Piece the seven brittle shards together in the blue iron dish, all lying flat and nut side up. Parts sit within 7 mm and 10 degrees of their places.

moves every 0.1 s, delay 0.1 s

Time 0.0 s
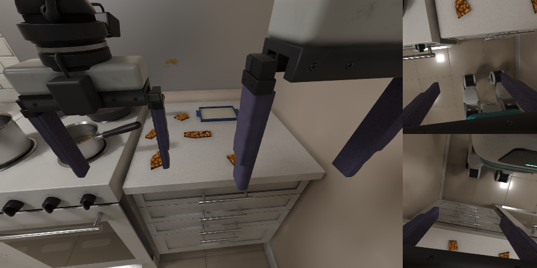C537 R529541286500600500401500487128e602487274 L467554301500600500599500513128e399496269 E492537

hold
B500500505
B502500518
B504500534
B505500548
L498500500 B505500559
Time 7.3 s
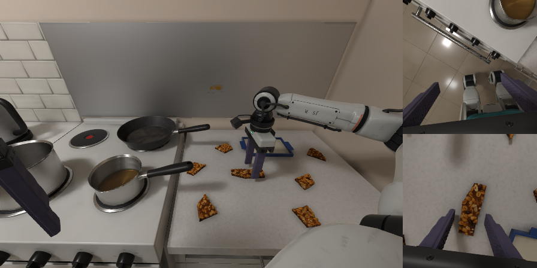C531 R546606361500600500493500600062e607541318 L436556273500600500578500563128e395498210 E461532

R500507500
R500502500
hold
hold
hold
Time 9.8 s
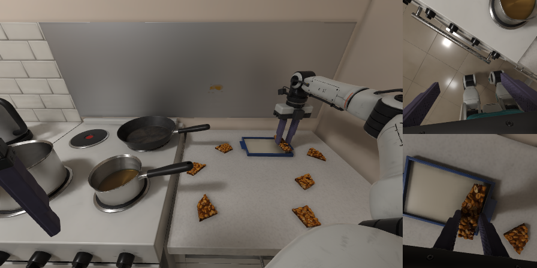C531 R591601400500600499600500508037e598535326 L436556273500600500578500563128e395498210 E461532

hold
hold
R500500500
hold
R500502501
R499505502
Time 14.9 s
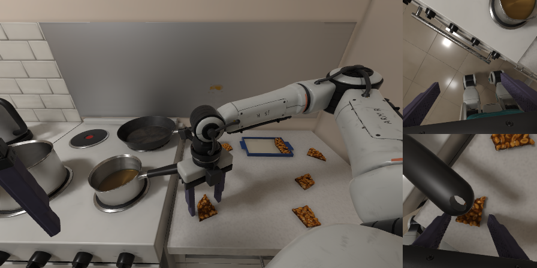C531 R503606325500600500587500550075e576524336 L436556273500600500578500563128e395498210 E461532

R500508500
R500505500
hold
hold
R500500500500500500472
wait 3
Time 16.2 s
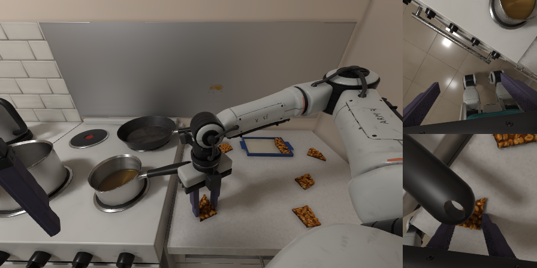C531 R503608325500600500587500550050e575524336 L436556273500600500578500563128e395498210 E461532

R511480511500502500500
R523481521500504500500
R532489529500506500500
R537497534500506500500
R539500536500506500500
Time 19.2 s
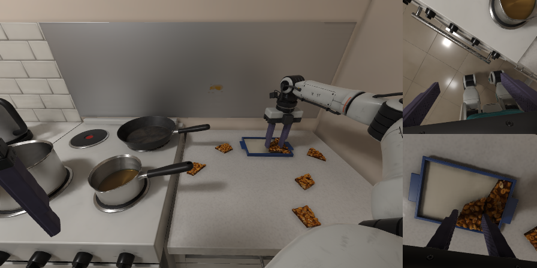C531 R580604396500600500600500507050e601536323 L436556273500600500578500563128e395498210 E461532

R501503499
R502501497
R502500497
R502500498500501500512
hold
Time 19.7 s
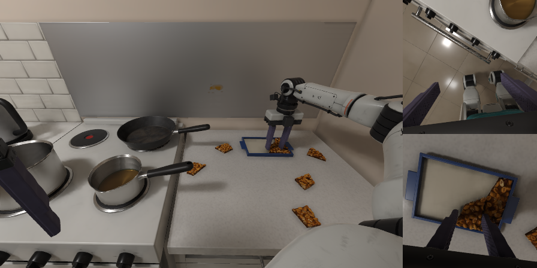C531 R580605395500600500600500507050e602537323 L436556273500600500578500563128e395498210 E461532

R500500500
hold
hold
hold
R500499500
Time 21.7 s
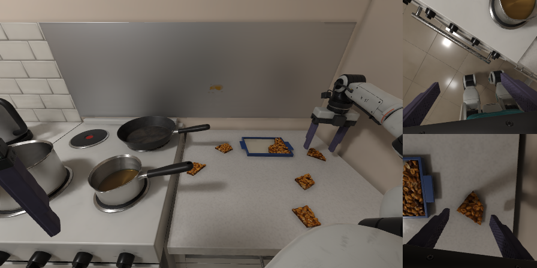C531 R623601388500600500598500480085e610543314 L436556273500600500578500563128e395498210 E461532

R499508500500501500500
R499516500500502500500
R499517500
R500514500500500500472
R500508500
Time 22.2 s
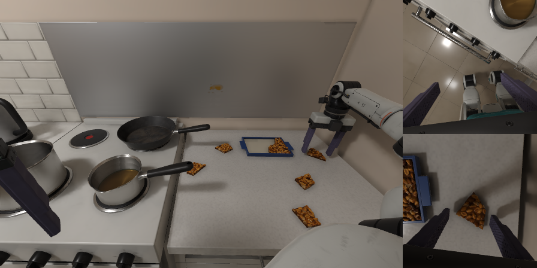C531 R622608388500600500598500479085e610543314 L436556273500600500578500563128e395498210 E461532

hold
hold
hold
hold
R500499500
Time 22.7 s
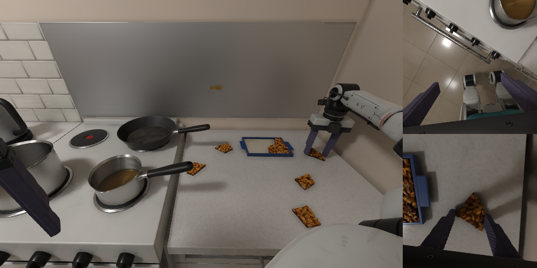C531 R622608388500600500598500479059e610544314 L436556273500600500578500563128e395498210 E461532

R500492500
R498484501500501500500
R489480506500506500500
R478480511500512500500
R467487517500517500500
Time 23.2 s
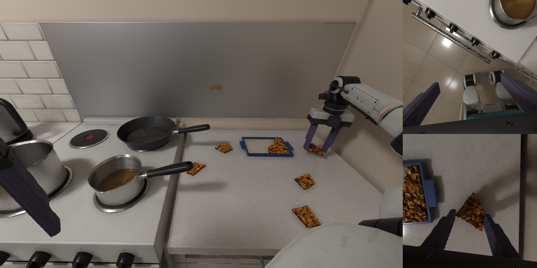C531 R617600391500600500595500470059e608541316 L436556273500600500578500563128e395498210 E461532

R459496520500521500500
R456500521500523500500
R456500521500524500500e476484520
R457500522500524500500
R458498522501523500500
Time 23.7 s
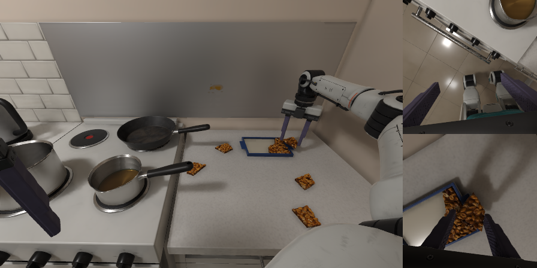C531 R594599402500600500574500432059e596534327 L436556273500600500578500563128e395498210 E461532

R460502520500521501500
R464503518500519501500
R474505513501514500500
R485506508501508500500
R494504503
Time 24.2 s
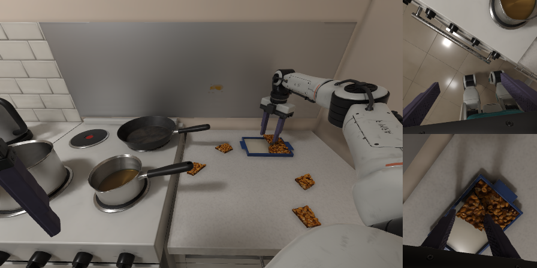C531 R577602410500600500550500413059e582532335 L436556273500600500578500563128e395498210 E461532

hold
R500500500500500500500
hold
hold
R500502500
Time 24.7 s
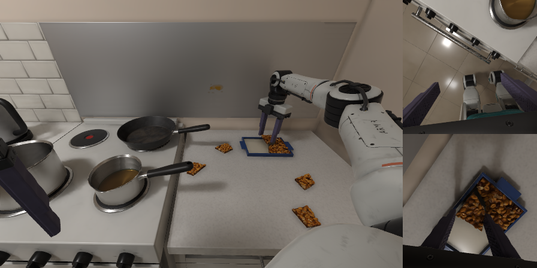C531 R577602411500600500549500413059e581533336 L436556273500600500578500563128e395498210 E461532

R501504500
R501505500
R500504500
R500504500
R500505500
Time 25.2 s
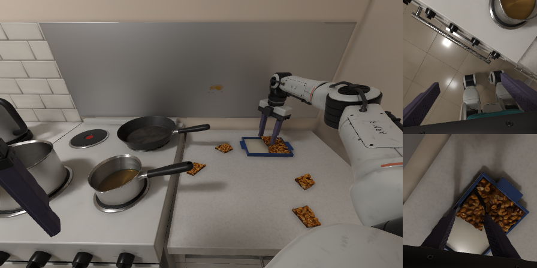C531 R577604411500600500549500413059e582533336 L436556273500600500578500563128e395498210 E461532

R503504501
R506502502
R505500502
R503500501500500500512
hold
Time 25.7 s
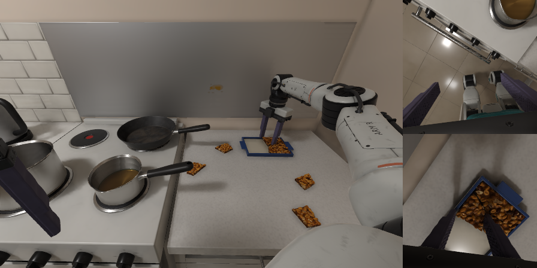C531 R579606411500600500549500413059e580534336 L436556273500600500578500563128e395498210 E461532

hold
hold
hold
hold
R500499500
R500491500
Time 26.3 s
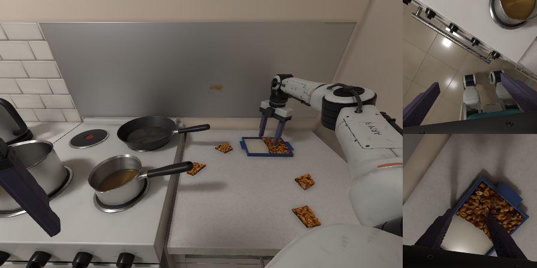C531 R579605411500600500549500413071e580534336 L436556273500600500578500563128e395498210 E461532

R500483498500498500500
R502483492500488500500
R505489484500477500494
R506495480500471500500
R506498478500468500500
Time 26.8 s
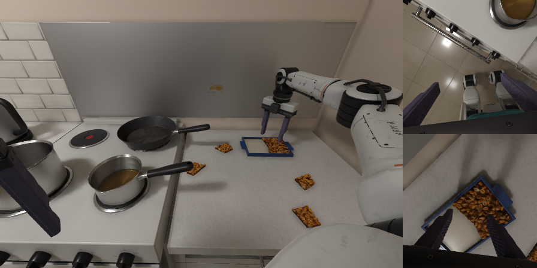C531 R581599406500600501573500432065e591532331 L436556273500600500578500563128e395498211 E461532

R505500477499467500500
R505501478499468500500
R506500478499468501500
R506500478500468501500
R506500478500468500500
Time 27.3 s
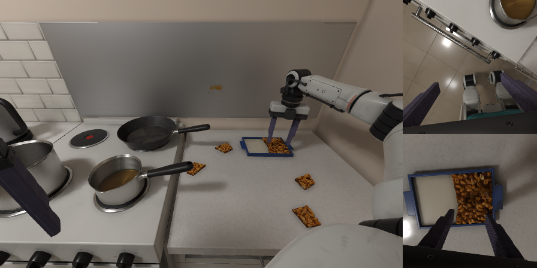C531 R584599393500600501599501488065e604538321 L436556273500600500578500563128e395498210 E461532

R506500478499468500500
R505500478499468500500
R506501478499468500500e512515484
R506500478499468500500e510517485
R506500478499467500500
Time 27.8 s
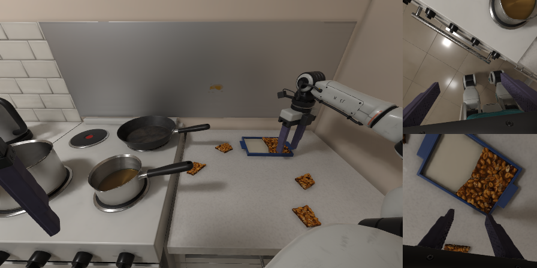C531 R587598381500600500588500548065e612546311 L436556273500600500578500563128e395498210 E461532

R505500478500467500500
R506501477499468500500
R506501478499468500500
R505501478499468500500e510502482
R506500478499468500500e512495479
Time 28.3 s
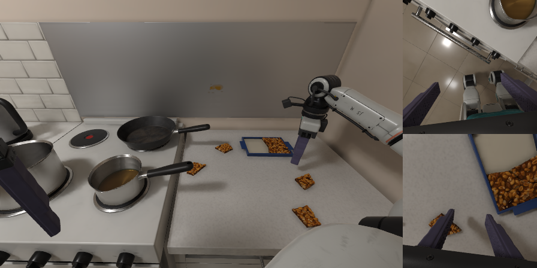C531 R590599369500600500542500591065e617552302 L436556273500600500578500563128e395498210 E461532

R506499478499468500500e512492478
R505500478499468500500e511489479
R505501479500468500500e510486479
R506502480500470500500e509489478
R505503482499473500500e507492481
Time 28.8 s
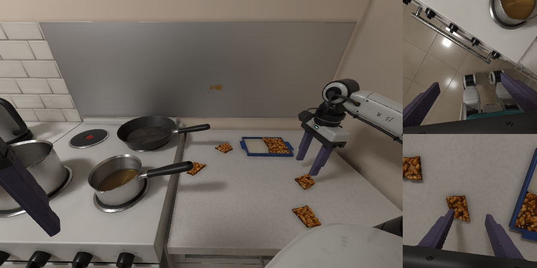C531 R593599357500600500483500598065e623547289 L436556273500600500578500563128e395498211 E461532

R504505486499479500500e505496485
R502506491499487500500
R501504496499494500500
hold
R500500500
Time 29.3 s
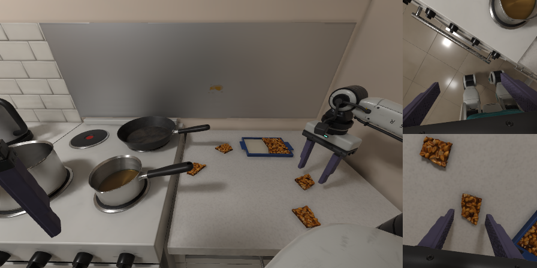C531 R594601352500600499461501592065e625546285 L436557273500600500578500563128e395498210 E461532

hold
R500501500
R500505500
R499509500
R499512500
R500513500
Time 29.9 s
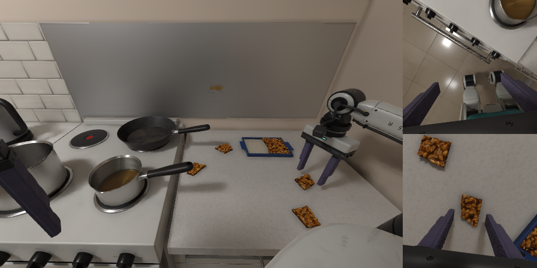C531 R594605352500600499461501592065e625545285 L436557273500600500578500563128e395498210 E461532

R500511499501500501500
R500509500501500501472
R500505500500500500500
hold
hold
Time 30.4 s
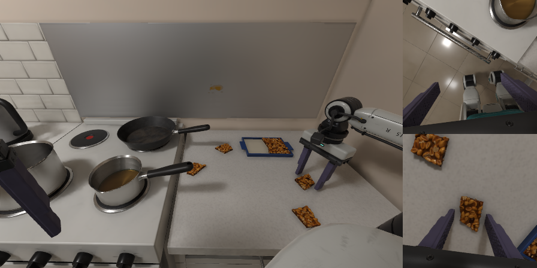C531 R594609352500600500461500592043e625545284 L436557273500600500578500563128e395498210 E461532

hold
hold
R500498500
R500491500
R499484502500502500500
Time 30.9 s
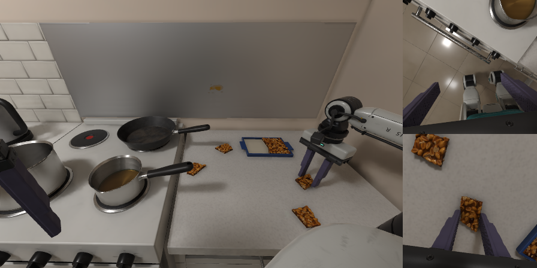C531 R594607352500600500461500592040e625545284 L436557273500600500578500563128e395498210 E461532

R495480510500510500500
R491481519500518500500e493501523
R488489526500525500500
R487496530500529500500
R486499532500530500500
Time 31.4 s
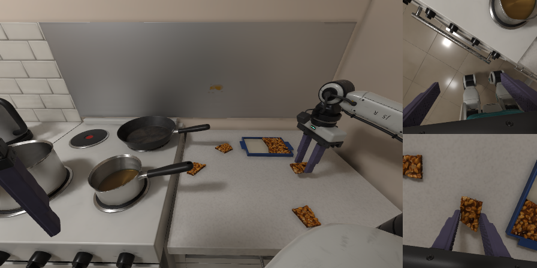C531 R589599363499600499498501600040e621544296 L436556273500600500578500563128e395498210 E461532

R485500532501531499500
R485501532501531499500
R486500532501531500500
R486500532501531500500
R486500532501531500500
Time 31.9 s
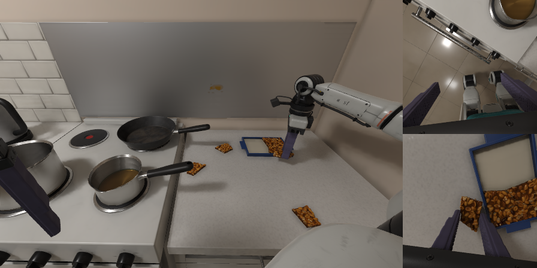C531 R581600381500600499555501584040e611541313 L436556273500600500578500563128e395498210 E461532

R486499532501531500500
R486499531501531499500
R485500531501530499500
R485501531501530500500
R487502530501529500500e470495521
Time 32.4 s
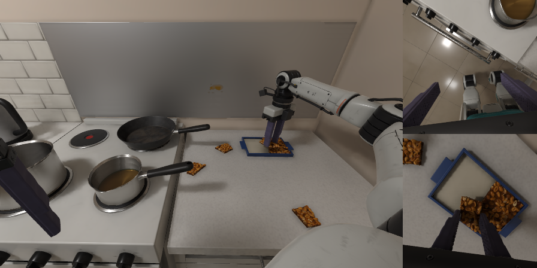C531 R573600398499600499592501539040e596540328 L436556273500600500578500563128e395498210 E461532

R489503527501526499500
R491504520501519499500
R495506512501511500500
R498504506501505500500
hold
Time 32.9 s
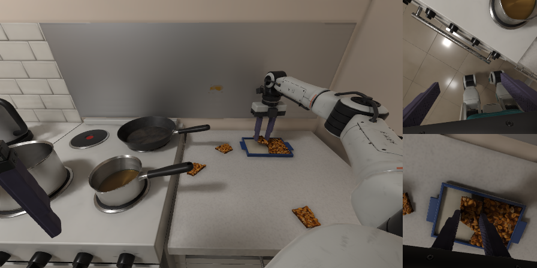C531 R569602408500600500600500508040e585539334 L436557273500600500578500563128e395498210 E461532

hold
hold
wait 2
R500502501
R500504502
R500505501
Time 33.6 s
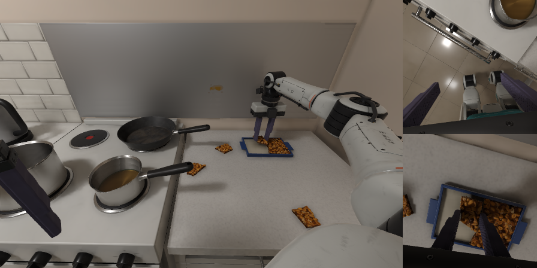C531 R569603408500600500600500508040e584540335 L436557273500600500578500563128e395498210 E461532

R500505500
R500505500
R501504500
R502503502
R504502503
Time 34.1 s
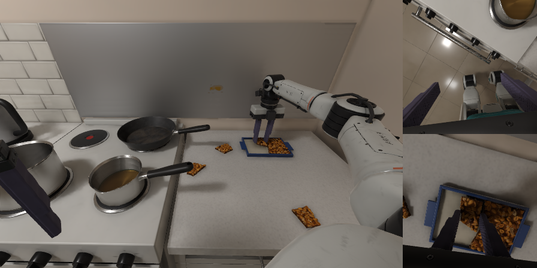C531 R569606408500600500600500508040e584540335 L436557273500600500578500563128e395498210 E461532

R503501502
R502500501500500500511
hold
hold
hold
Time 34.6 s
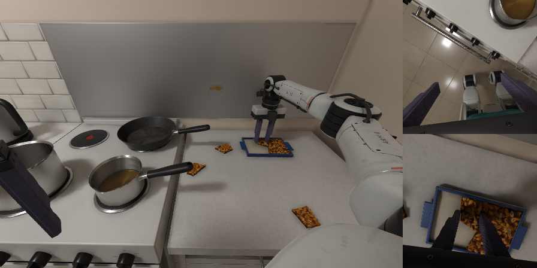C531 R570606409500600500600500508051e584541335 L436557273500600500578500563128e395498210 E461532

R500499500
R500493500
R498486500500501500500
R488484498500508500500
R477486496500517500520
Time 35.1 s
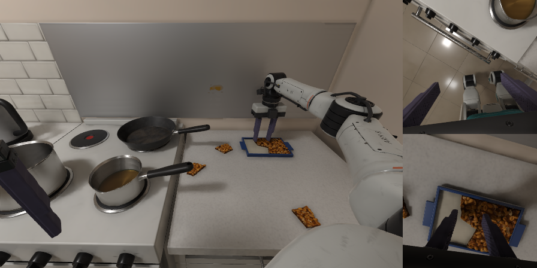C531 R570602409500600500600500506051e583539335 L436557273500600500578500563128e395498210 E461532

R468492494500523500500
R463498493500527500500
R462500493499529500500
R461500493499529500500
R461500492500529500500
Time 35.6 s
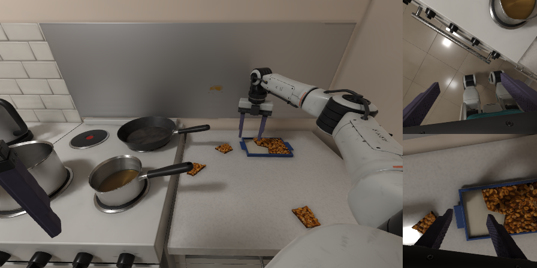C531 R551599406500600500591500459071e579539337 L436557273500600500578500563128e395498210 E461532

R462501492500529500500e488497503
R465502493500527501500
R469502495500523501500
R477505496500517501500
R486507497500510500500
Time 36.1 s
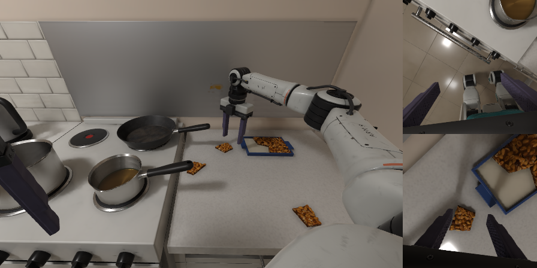C531 R532599402500600501561500421071e573537339 L436556273500600500578500563128e395498210 E461532

R494505498500505500500
hold
hold
hold
R500508501
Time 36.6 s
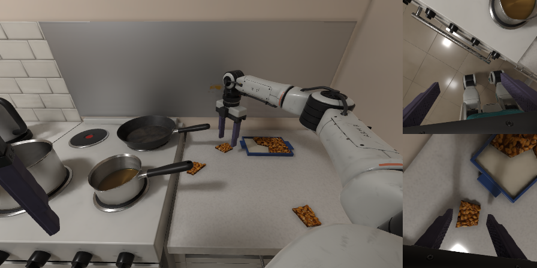C531 R529601401500600501555501417071e572538340 L436556273500600500578500563128e395498210 E461532

R499515501
R499517500
R500514500500500500472
R500508500
R500503500
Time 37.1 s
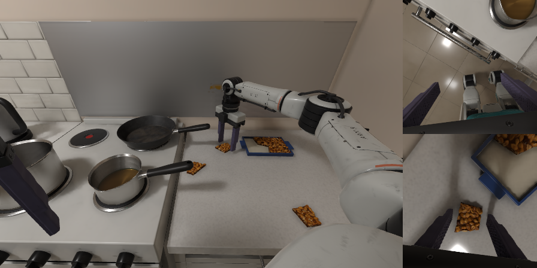C531 R529607402500600500555500417071e572540340 L436556273500600500578500563128e395498210 E461532

hold
hold
hold
R500498500
R500492500
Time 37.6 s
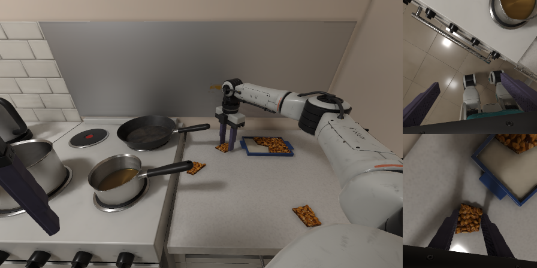C531 R529608402500600500556500417046e572540340 L436556273500600500578500563128e395498210 E461532

R502485500500499500500
R511480499500494500500
R523479498500488500500
R535487497500481500500
R544496496499476500500
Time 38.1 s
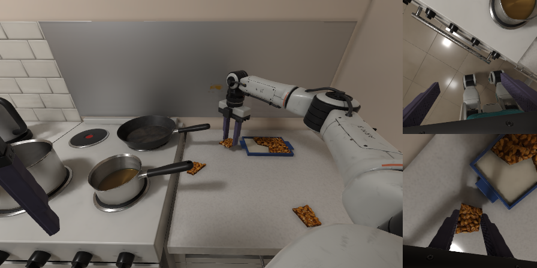C531 R536599401500600501566501425046e579538337 L436556273500600500578500563128e395498210 E461532

R548500496499475500500
R547501496500475500500
R543502496500477500500
R539503496500480500500
R528505497500485499500
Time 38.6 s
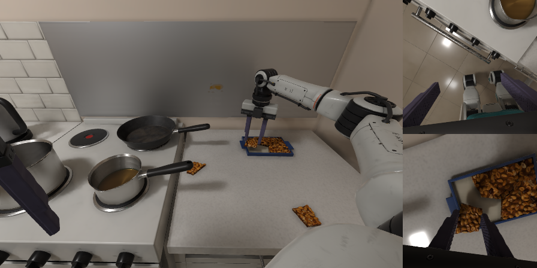C531 R561599399499600500593501462046e593539330 L436556273500600500578500563128e395498210 E461532

R516506499500491499500
R507504500
R502502500
R500500500500500500500
hold
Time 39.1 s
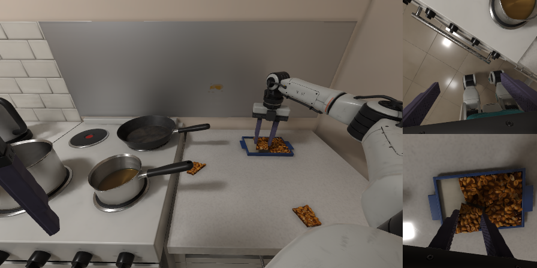C531 R567601398500600500596500473046e595539328 L436556273500600500578500563128e395498210 E461532

hold
R500502500
R500504500
R500505500
R500505500
R500505500
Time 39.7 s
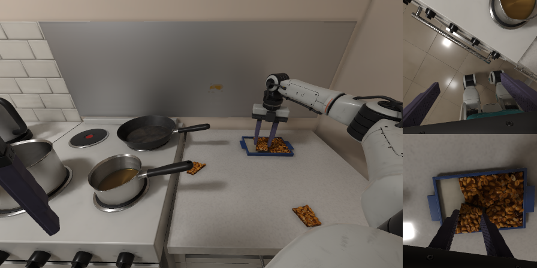C531 R567603398500600500596500473046e595540328 L436556273500600500578500563128e395498210 E461532

R501505500
R503503499
R505502498
R504501498
R502500499500499500512
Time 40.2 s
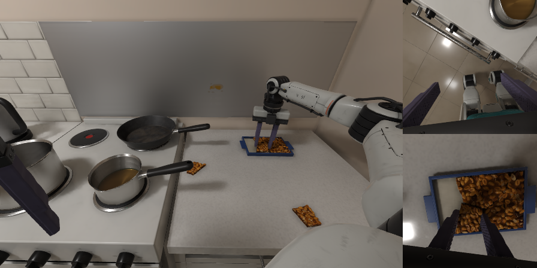C531 R569605398500600500596500473046e596540327 L436556273500600500578500563128e395498210 E461532

hold
hold
hold
R500500500
hold
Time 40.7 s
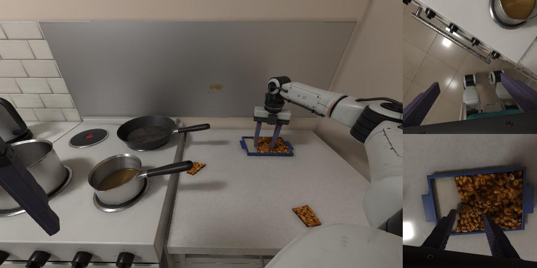C531 R569605398500600500597500474058e596540327 L436556273500600500578500563128e395498210 E461532

R500499500
R500492500
R500484497500502500500
R501483483500508500500
R503488467500515500520
R504494456500519501500
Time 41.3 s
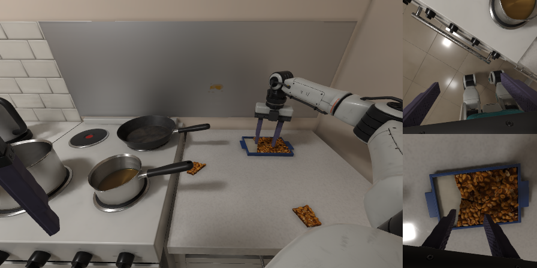C531 R570599392500600501594500466058e602540322 L436556273500600500578500563128e395498210 E461532

R504498451499521501500
R504500448499523500500
R503500448499523500500
R503500448498523501500
R504500448498523501500e519506464
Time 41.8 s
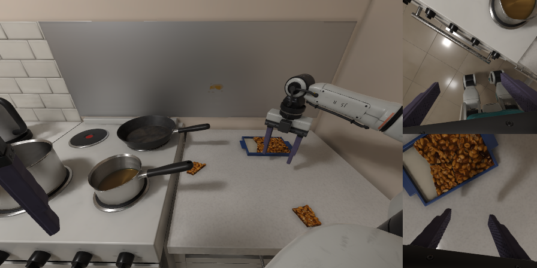C531 R571598365500600502572501431078e617541303 L436556273500600500578500563128e395498210 E461532

R504501448499523500500e518509462
R503501448499523500500e515507463
R503501448498523501500
R504501448498523501500e511498458
R504501451499521500500e509494457
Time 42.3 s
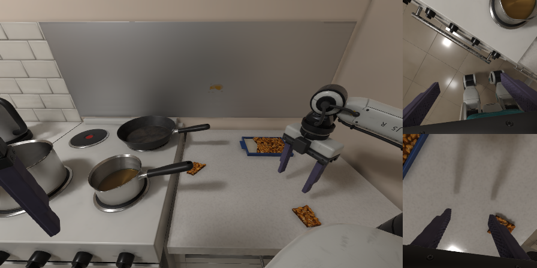C531 R573598337500600501536501407078e626544281 L436556273500600500578500563128e395498210 E461532

R503503456499519500500e506498460
R502506468498514501500e502501471
R501507481498509501500e501502482
R500505491
hold
